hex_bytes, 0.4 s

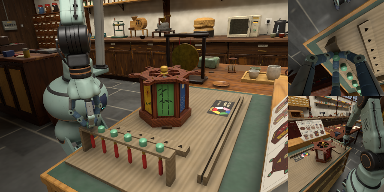R -189 292 560, 0 100 0, 100 0 -4, 15, tips 0 -15 146, 14 8 146, -14 7 146. Base. Camera 1212, -2 36 93, 100 6 0

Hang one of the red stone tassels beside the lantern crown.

7FC7F6516800800800FF4800800800800800800800800800800800800
